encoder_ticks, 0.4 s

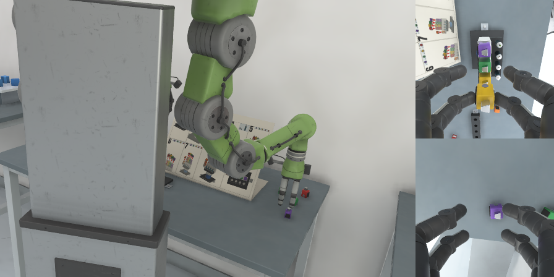R joints 40 -11 40 73 135 127 106, 375 -450 840, 0 0 -100, 98 -19 0, 42, tips 19 -29 146, 18 29 147, -18 29 146, -18 -29 146. L joints -20 -4 89 25 56 -143 53, 511 38 1035, -1 0 -100, -92 39 1, 43, tips 18 29 146, 18 -29 146, -18 -17 144, -18 17 144. Torso joints 777. Base. Camera -747 -272 1442, 93 9 -35, 13 -99 9
2507,1919,2505,2875,3586,3490,3250,42,19,-29,146,18,29,147,-18,29,146,-18,-29,146,1822,2006,3060,2330,2688,422,2649,43,18,29,146,18,-29,146,-18,-17,144,-18,17,144,777,0,0,2048

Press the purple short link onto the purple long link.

2506,1919,2505,2875,3586,3490,3250,42,19,-29,146,18,29,147,-18,29,146,-18,-29,146,1823,2006,3060,2330,2688,422,2649,42,18,29,146,18,-29,146,-18,2,136,-18,-2,135,777,-2,-10,2059
